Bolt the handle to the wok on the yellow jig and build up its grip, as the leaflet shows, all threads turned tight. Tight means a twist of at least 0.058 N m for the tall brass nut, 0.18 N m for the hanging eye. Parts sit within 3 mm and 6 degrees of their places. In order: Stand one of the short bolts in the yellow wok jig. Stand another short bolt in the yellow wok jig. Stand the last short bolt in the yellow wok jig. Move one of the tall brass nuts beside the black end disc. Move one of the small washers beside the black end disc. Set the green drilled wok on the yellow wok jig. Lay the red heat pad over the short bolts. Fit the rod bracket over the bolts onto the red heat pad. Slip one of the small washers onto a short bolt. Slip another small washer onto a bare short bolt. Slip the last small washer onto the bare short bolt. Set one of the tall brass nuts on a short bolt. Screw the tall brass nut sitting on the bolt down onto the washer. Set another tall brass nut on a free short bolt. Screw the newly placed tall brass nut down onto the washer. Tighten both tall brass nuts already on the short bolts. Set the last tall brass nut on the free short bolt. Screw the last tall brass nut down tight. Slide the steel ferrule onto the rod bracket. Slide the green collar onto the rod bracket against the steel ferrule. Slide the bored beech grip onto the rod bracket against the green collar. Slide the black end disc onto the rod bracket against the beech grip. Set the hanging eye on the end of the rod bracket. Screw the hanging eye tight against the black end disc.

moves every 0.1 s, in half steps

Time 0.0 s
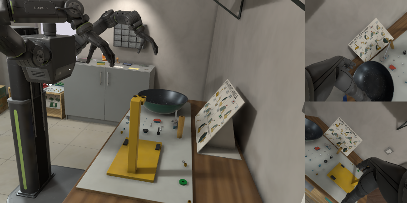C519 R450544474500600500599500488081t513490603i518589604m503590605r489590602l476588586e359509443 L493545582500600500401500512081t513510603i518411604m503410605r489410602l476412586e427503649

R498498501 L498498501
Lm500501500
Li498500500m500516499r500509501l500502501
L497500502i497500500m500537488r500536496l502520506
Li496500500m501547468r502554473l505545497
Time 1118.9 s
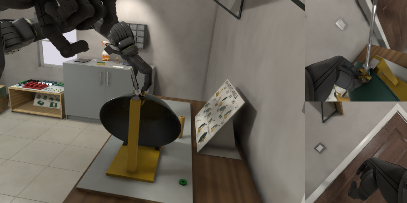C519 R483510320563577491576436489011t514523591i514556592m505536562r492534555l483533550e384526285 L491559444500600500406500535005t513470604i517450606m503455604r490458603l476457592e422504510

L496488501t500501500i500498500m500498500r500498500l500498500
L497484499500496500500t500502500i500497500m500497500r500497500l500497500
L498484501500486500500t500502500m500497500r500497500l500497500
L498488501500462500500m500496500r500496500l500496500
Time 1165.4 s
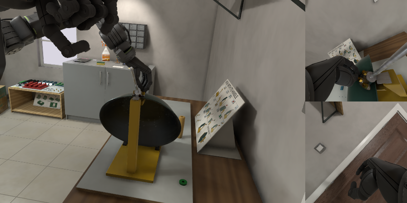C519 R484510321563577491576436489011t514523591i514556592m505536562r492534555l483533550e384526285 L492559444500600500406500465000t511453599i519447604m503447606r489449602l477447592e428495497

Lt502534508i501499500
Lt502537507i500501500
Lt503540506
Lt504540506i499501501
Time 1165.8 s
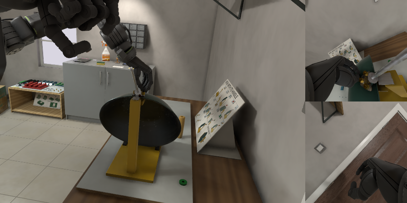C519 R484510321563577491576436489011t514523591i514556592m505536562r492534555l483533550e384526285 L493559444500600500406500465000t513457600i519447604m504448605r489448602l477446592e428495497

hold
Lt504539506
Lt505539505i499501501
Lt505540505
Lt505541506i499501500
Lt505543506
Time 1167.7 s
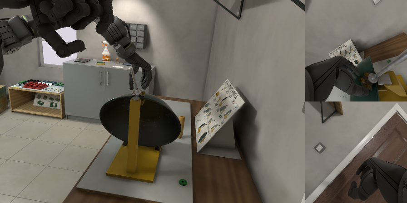C519 R483510320563577491576436489011t514523591i514556592m505536562r492534555l483533550e384526285 L492556443500600500406500465027t515488606i518448605m504448605r489447602l477446592e428494497

Lt496481499
hold
Lt499495499
Lt500498499
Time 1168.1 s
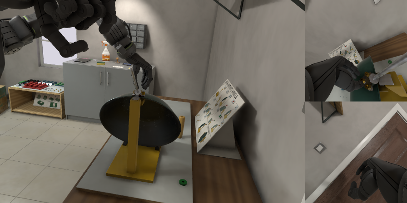C519 R483510320563577491576436489011t514523591i514556592m505536562r492534555l483533550e384526285 L492556444500600500406500465014t512475605i518448605m504448605r489447602l477446592e428494497

Li500501500
L494500502500496500500
L489502502500492500500
L487504502
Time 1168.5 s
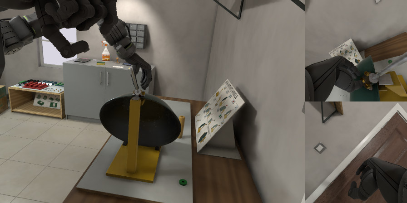C519 R483510320563577491576436489011t514523591i514556592m505536562r492534555l483533550e384526285 L491556444500600500407500463013t512474604i518448605m504448605r489447602l477446592e428494497

L489508502
L494510502500498500500
L497512502
L498510501
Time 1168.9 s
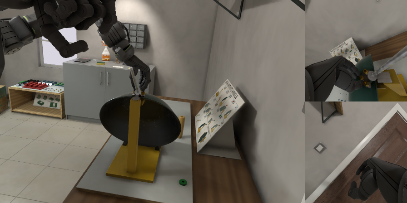C519 R483510320563577491576436489011t514523591i514556592m505536562r492534555l483533550e384526285 L491558444500600500408500462013t512474604i518448605m504448605r489447602l477446592e428495497

L498508501
hold
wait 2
L497500499
L499502498
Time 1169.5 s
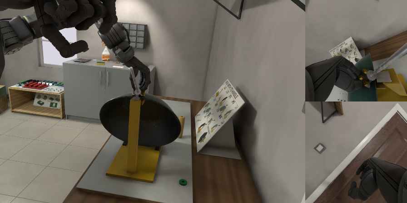C519 R483510320563577491576436489011t514523591i514556592m505536562r492534555l483533550e384526285 L491559444500600500408500462012t512473604i518448605m504448605r489447602l477446592e429495497

hold
L499500498t501500501
hold
hold
Lt502500500
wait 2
Lt501495500i500505500m500505500r500505500l500505500
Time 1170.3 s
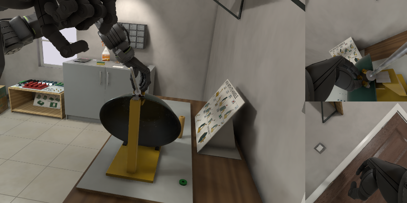C519 R483510320563577491576436489011t514523591i514556592m505536562r492534555l483533550e384526285 L491559443500600500408500462011t512472604i518449605m504448605r489447602l477446592e429495497

hold
Lt501495500i500503500m500505500r500506500l500506500
Lt501500500i500500499m500506500r501506500l500506500
Lr500506500l500505500
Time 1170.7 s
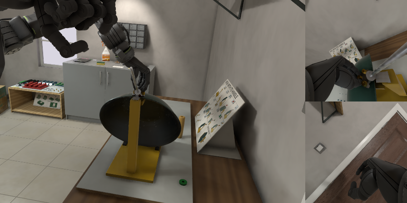C519 R483510320563577491576436489011t514523591i514556592m505536562r492534555l483533550e384526285 L491559443500600500408500462006t512470605i518449606m504454606r489454602l477453592e429495497

Lt501495499i500505499m500500499l500504500
Lt501490497i500507499m500499499
Lt501491498
hold
Li499507498
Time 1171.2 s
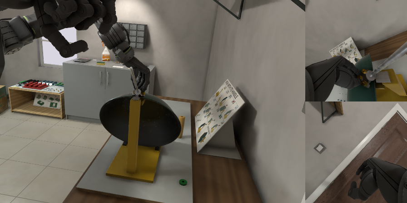C519 R483510320563577491576436489011t514523591i514556592m505536562r492534555l483533550e384526285 L491559443500600500408500462003t511469605i518450606m504455605r489458602l477457592e429495497

L498500501500510500500
L500500500500528500500
L498500501500544500500e486508529
L498500501500552500500t503491497m500501500
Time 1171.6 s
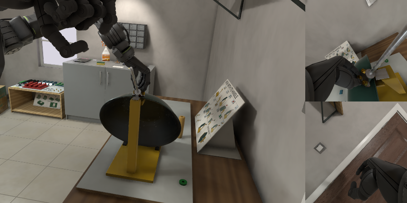C519 R483510320563577491576436489011t514523591i514556592m505536562r492534555l483533550e384526285 L491559443500600500403500477003t511469605i518450606m504455605r489458602l477457592e428496499

L499500503499546498500
hold
hold
L500500500500504500500
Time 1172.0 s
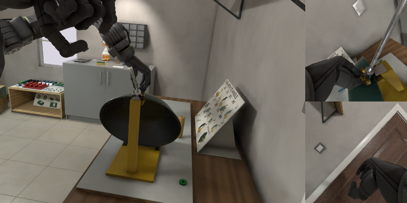C519 R483510320563577491576436489011t514523591i514556592m505536562r492534555l483533550e384526285 L491559443500600500400500494003t512468605i518450606m504456605r489458602l477457592e425498504

hold
Lt502490497i500508497
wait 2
Lt501495499i499503499
Lt501500500i499499500
Lt500501500i500499500m500499500r500499500l500499500
Lt500502500i500498500m500498500r500498500l500498500
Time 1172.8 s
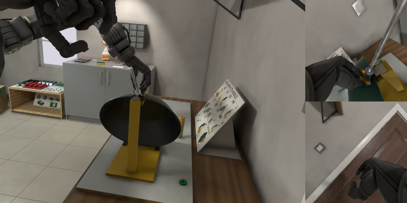C519 R483510320563577491576436489011t514523591i514556592m505536562r492534555l483533550e384526285 L491559443500600500400500494005t512470605i518450606m504456605r489458602l477456592e426498503

Lt500502500i500498500m500497500r500497500l500497500
Lt500503500i500497500m500496500r500496500l500496500
Lt501504499i500497500m500496500r500496500l500496500
Lt501504499
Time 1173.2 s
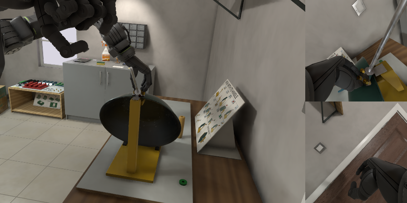C519 R483510320563577491576436489011t514523591i514556592m505536562r492534555l483533550e384526285 L491559443500600500400500494012t512473605i518447606m504451605r489453602l477452592e426498503

Lt501504500
L496498501t500501500i500501500m500498500r500494500l500494500
Lt500499500r500495500
Lt500498500
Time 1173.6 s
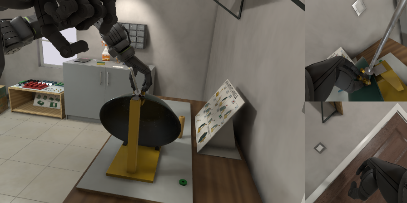C519 R483510320563577491576436489011t514523591i514556592m505536562r492534555l483533550e384526285 L491559443500600500400500494014t512475604i518446606m504449605r489448602l477446592e425498504

Li500502499
hold
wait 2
L499498503500520500500
L499498503500542500500
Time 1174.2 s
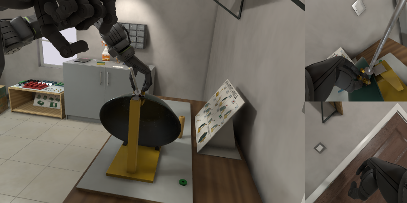C519 R483510320563577491576436489011t514523591i514556592m505536562r492534555l483533550e384526285 L491559443500600500400500496013t512474604i518448605m504449605r489448602l477446592e425498504

L498498504500558500500
L498498504500560500500e484518527
L498498504499544498500
hold
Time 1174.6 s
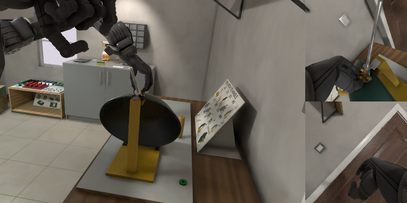C519 R483510320563577491576436489011t514523591i514556592m505536562r492534555l483533550e384526285 L491559444500600501404500528013t512474604i518448605m504449605r489448602l477446592e423501509

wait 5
Lm500499501
hold
hold
L497498499
hold
hold
Lt500495500i500504500m500506499r500506500l500506500
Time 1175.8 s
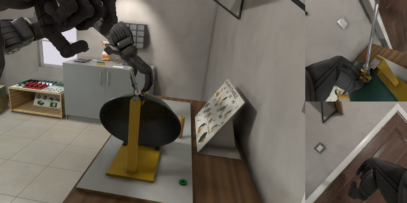C519 R483510320563577491576436489011t514523591i514556592m505536562r492534555l483533550e384526285 L491559444500600500405500531013t512474604i518448605m504448606r489448602l477446592e422501509

hold
Lt500495500i500504500r501506500l500506500
Lt500495500i500499500m500504500r501506500l500506500
Lt501500500m500504501
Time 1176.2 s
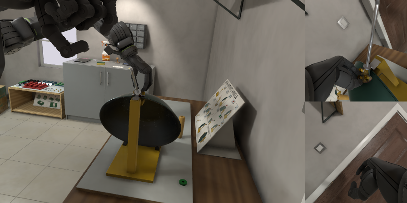C519 R483510320563577491576436489011t514523591i514556592m505536562r492534555l483533550e384526285 L491559443500600500405500531005t512470605i518450606m504454605r489454602l477452592e422501509

hold
Lt501493497i500505498m500500499
Lt502481492i499511496m500502497
Lt503471486i499517494m500504496
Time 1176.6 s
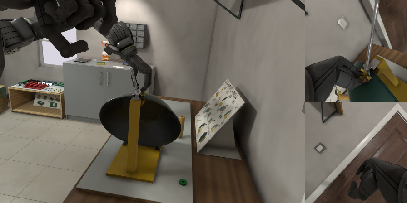C519 R483510320563577491576436489011t514523591i514556592m505536562r492534555l483533550e384526285 L491559444500600500405500531002t513468604i518450605m504457605r490457603l476456592e422501509

Lt503474487i499515494
Lt504474487i499517493
Lt505474487i498519492m500503499
hold
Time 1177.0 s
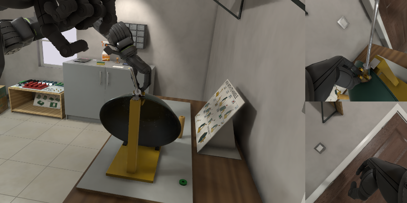C519 R483510320563577491576436489011t514523591i514556592m505536562r492534555l483533550e385526285 L491559444500600500405500531000t511464603i520451605m503459603r490457602l476456592e422501510

L499500498501502502500t506474486r500501500l500501500
hold
Lt508475486m501504498
L499500498500500500500
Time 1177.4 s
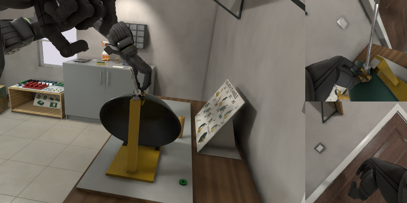C519 R483510320563577491576436489011t514523591i514556592m505536562r492534555l483533550e385526285 L491559444500600500405500532000t510463603i522452605m503458603r490458603l476457592e422501509

Lt510475486i494517492
hold
hold
Lt510475486i493518491
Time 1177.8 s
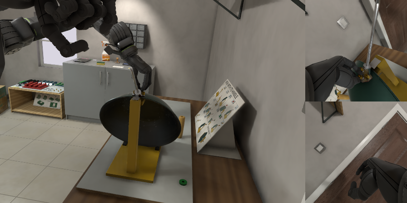C519 R483510321563577491576436489011t514523591i514556592m505536562r492534555l483533550e385526285 L491559444500600500405500532000t510463603i524453605m504458603r490458602l476457592e422501510

hold
Lt511475486
hold
L499500503t513474485i497519491
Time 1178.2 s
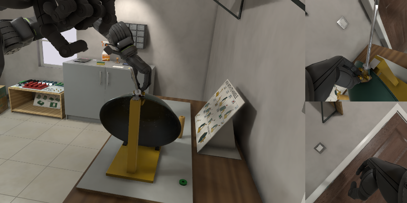C519 R483510320563577491576436489011t514523591i514556592m505536562r492534555l483533550e385526285 L491559444500600500405500532000t510464603i520451605m504458603r490458602l476457592e422501509

hold
Lt511477488i498517492
Lt503489496i501509497m500501500
Lt497499500i501501500m500498501
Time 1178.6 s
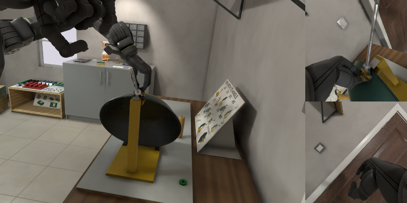C519 R483510320563577491576436489011t514523591i514556592m505536562r492534555l483533550e385526285 L491559444500600500405500532000t514465604i520449606m504460603r490458602l476457592e422501510

Lt496500500i499500500m500497501r500499500l500499500
Lt497501499i500499499m500496500r500497500l500497500
Lt499501499i501499499m500496500r500496500l500496500
Lt500503499i501496500m500494501r500494500l500495500
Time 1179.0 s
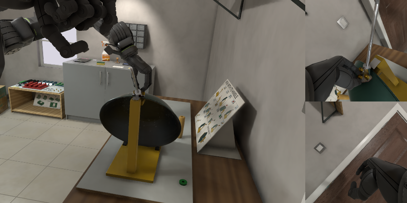C519 R483510320563577491576436489011t514523591i514556592m505536562r492534555l483533550e385526285 L491559444500600500405500532003t510468604i519449605m504456603r490456602l476454592e422501510

Lt501505500i500496500m500494501r500492500l500493500
L497498499t502505500i499496500m500495501r500493500l500494500
Lt502503501m499496501l500495500
Li498498500
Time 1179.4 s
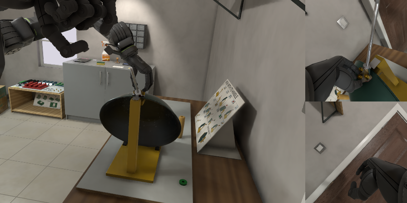C519 R483510320563577491576436489011t514523591i514556592m505536562r492534555l483533550e384526285 L491559444500600500405500532012t511472604i519445605m504450604r490449602l476448592e422501510

Li499500500
Li499501500
Li500503500
Li500504500
hold
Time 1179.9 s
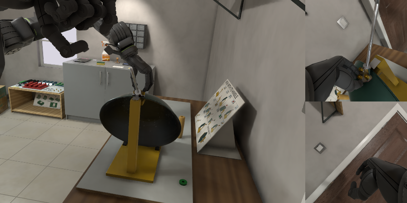C519 R483510320563577491576436489011t514523591i514556592m505536562r492534555l483533550e384526285 L491559444500600500405500532013t512473605i517446605m503448605r490448602l476446592e422501510

hold
L497494499
L497490499
L497486499500496500500
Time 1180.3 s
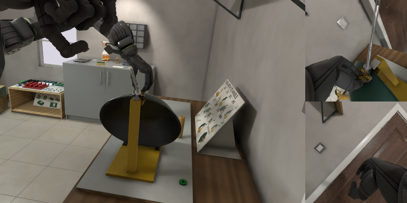C519 R483510320563577491576436489011t514523591i514556592m505536562r492534555l483533550e384526285 L491558444500600500405500532012t512473605i517448605m503448605r490448602l476446592e422501509

L497486499500490500500
L497490499500474500500
L497494499500456500500
L497498499500444500500
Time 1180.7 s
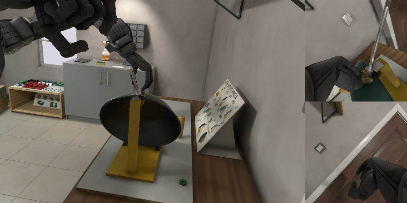C519 R483510320563577491576436489011t514523591i514556592m505536562r492534555l483533550e384526285 L491557444500600500401500515012t512473605i517448605m503448605r490448602l476446592e423499508

L498498497500440500500e521476460
L496498498500440500500
L497500499500440500500
L497502499502448499500
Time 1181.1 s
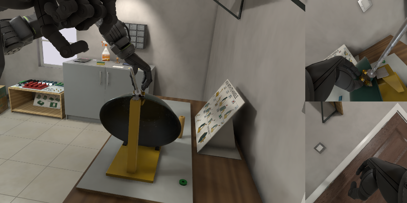C519 R483510320563577491576436489011t514523591i514556592m505536562r492534555l483533550e384526285 L491557443499600500402499480012t512473605i517448605m503448605r490448602l476446592e426496502

L498506501502458499500
L498510501502474499500
L498512501500486500500
hold
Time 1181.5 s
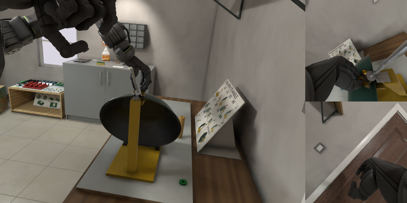C519 R483510320563577491576436489011t514523591i514556592m505536562r492534555l483533550e384526285 L491558443500600500406500465012t512473604i517448605m503448605r490448602l476446592e428495497

Lt501501500
hold
L497500499
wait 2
Lt501496500i500504500m500505500r500506500l501506500
hold
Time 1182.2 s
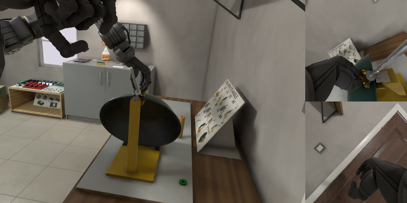C519 R483510320563577491576436489011t514523591i514556592m505536562r492534555l483533550e384526285 L491559443500600500406500465008t512471604i517449605m503450605r490450603l477449592e429495497

Li500505500m500505500r500506500l500507500
Lt501501500i500500499m500505500r500506500l500506499
Li500500499m500505500
Lt501497499i500503499m501500500r500504499l500503500
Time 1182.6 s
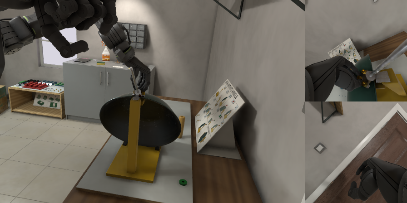C519 R483510320563577491576436489011t514523591i514556592m505536562r492534555l483533550e384526285 L491559443500600500406500465006t512471604i518449605m503456605r490456603l477455592e429495497

Lt501493498i500506499m501499499
hold
hold
Lt501495499
L498498501500508500500
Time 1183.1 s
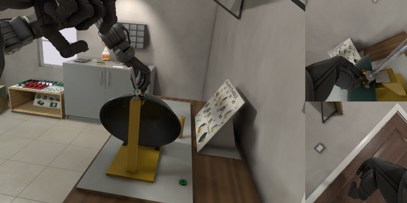C519 R483510320563577491576436489011t514523591i514556592m505536562r492534555l483533550e384526285 L491559443500600500406500465004t512470604i518450606m504455604r490458602l476457592e429495497

L498498501500522500500e492500513
L498498501499534498500
L499498503499542498500
L499500503500536500500
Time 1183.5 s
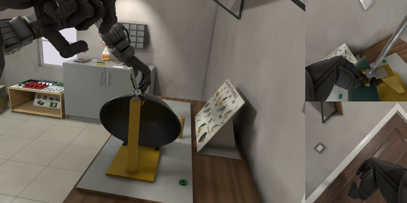C519 R483510320563577491576436489011t514523591i514556592m505536562r492534555l483533550e384526285 L491559443500600500401500484004t512470604i518451606m504455604r490458602l476457592e427496500

L499500503500522500500t502493498
L498500501500510500500t501492498m500501500
Lt501494498m499500500
hold
Lt501493498
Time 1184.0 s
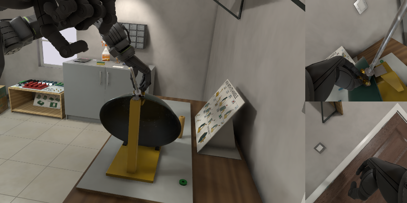C519 R483510320563577491576436489011t514523591i514556592m505536562r492534555l483533550e385526285 L491559443500600500400500491004t513470604i518451606m503455604r490458602l476457592e426497502

Lt500494498
hold
L498498501500504500500
L499500503500522500500e497520517
L499500503500538500500
L499498506499534498500
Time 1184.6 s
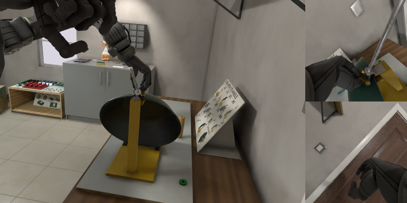C519 R483510320563577491576436489011t514523591i514556592m505536562r492534555l483533550e385526285 L491559443500600500400500500004t512470604i518452605m503455604r490458602l476457592e425499505

L499498506499520498500t501493498
Lt501492498
Lt501491497i499505498m501501500
Lt501490497i499506498
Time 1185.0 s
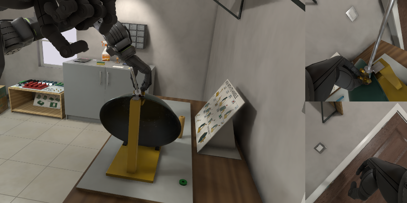C519 R483510320563577491576436489011t514523591i514556592m505536562r492534555l483533550e385526285 L491559443500600500400500509004t512470604i518452605m503455604r490458602l476457592e424501507

Lt502489497
Lt502489496i500507498m500501499
Lt502488496m500502499
Lt501494498i500504499m500501500
Lt500501500i499500500m500499501
Lt500502500i499499500m500498501r500499500l500499500
L498500501t500502500i499498499m500497500r500498500l500498500
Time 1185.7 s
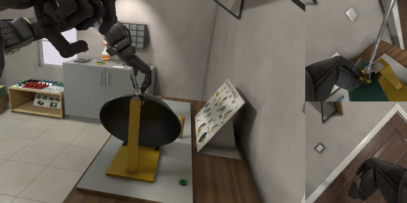C519 R483510320563577491576436489011t514523591i514556592m505536562r492534555l483533550e385526285 L491559443500600500400500509005t512470604i518450606m504456605r490458602l476456592e424501507

Lt500502500i500498500m500496500r500497500l500497500
Lt500502500i500497500m500496500r500496500l500496500
Li500498500
Lt501501500m500497501r500493500l500494500
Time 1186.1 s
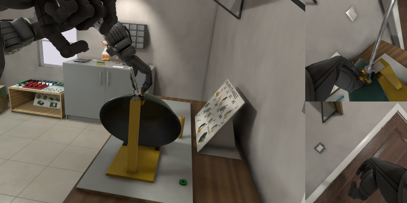C519 R483510320563577491576436489011t514523591i514556592m505536562r492534555l483533550e385526285 L491559443500600500400500509010t511472604i517448606m504452604r490455602l477453592e424501507

Lm500497501l500494500
Li500501500r500495500l500495500
hold
hold
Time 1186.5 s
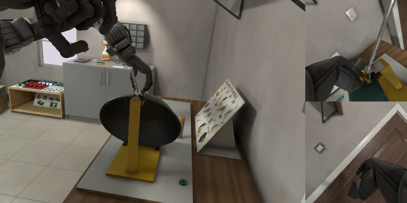C519 R483510320563577491576436489011t514523591i514556592m505536562r492534555l483533550e385526285 L491559443500600500400500509012t512473604i517448605m504449605r490448602l476447592e424501507

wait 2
L498494501
L498490501
L498486501500498500500
L497486499500492500500
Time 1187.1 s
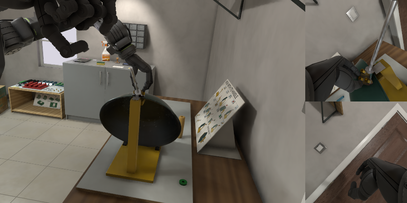C519 R483510320563577491576436489011t514523591i514556592m505536562r492534555l483533550e385526285 L492558443500600500400500509012t512473604i517448605m504449605r490448602l476446592e424500507

L497490499500476500500
L496494501500458500500
L496496501500444500500
L496498501500440500500
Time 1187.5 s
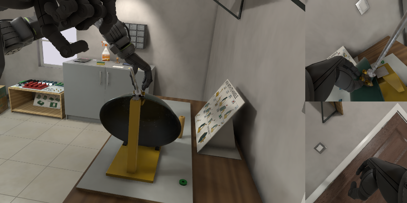C519 R483510320563577491576436489011t514523591i514556592m505536562r492534555l483533550e385526285 L491557443500600500401500484012t512473604i517448605m504449605r490448602l476446592e426499504

L497502499500448500500
L497508499500462500500e518482462
L498512501500478500500e510482472
L497512502e504482481
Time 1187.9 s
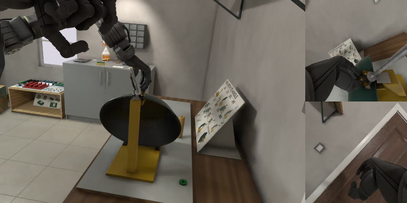C519 R483510320563577491576436489011t514523591i514556592m505536562r492534555l483533550e384526285 L491558443500600500407500464012t512473604i517448605m504449605r490448602l476446592e428496498

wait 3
Lt501501501
hold
hold
Lt501495500i500505500m500505500r500504500l500506500
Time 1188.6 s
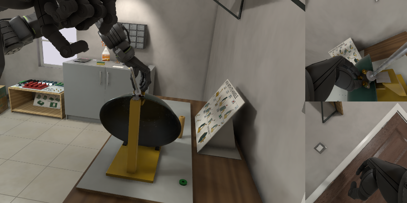C519 R483510320563577491576436489011t514523591i514556592m505536562r492534555l483533550e384526285 L491559443500600500407500463011t512473605i517448605m504449605r490448602l476446592e428495497

Lt501494500
Lt501494500i500506500m500506500l501506500
Lt501499499i500500499m500506499r500504500l501506500
Lt501495498i500505498m500501499r500506500
